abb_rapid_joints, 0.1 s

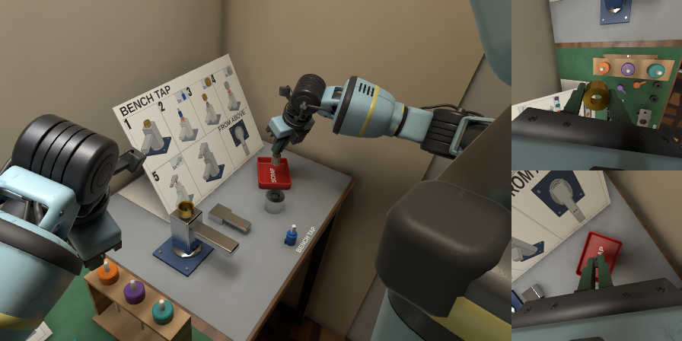R joints 57 43 -51 81 -132 78 39, 572 -355 99, 35 -6 -94, -18 -98 -1, 7. L joints 66 41 -52 116 58 -104 150, 455 202 235, 32 -2 -95, -95 -1 -32, 41. Torso joints 519. Base. Camera 79 287 654, 52 -59 -62, -70 -71 9
T_ROB_R: MoveAbsJ [56.9,42.7,-50.7,81.2,-131.8,77.8,38.7], vmax, fine, tool0;
T_ROB_R: g_MoveTo 6.9;
T_ROB_L: MoveAbsJ [65.6,40.7,-52.1,116.4,58.3,-103.9,149.5], vmax, fine, tool0;
T_ROB_L: g_MoveTo 41.3;
Set_torso [519.2];
Set_base [0.0,0.0,0.0];

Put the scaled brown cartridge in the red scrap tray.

T_ROB_R: MoveAbsJ [55.3,41.9,-51.4,79.3,-132.9,75.0,38.5], vmax, fine, tool0;
T_ROB_R: g_MoveTo 0.0;
T_ROB_L: g_MoveTo 31.3;
Set_base [0.1,0.0,0.0];
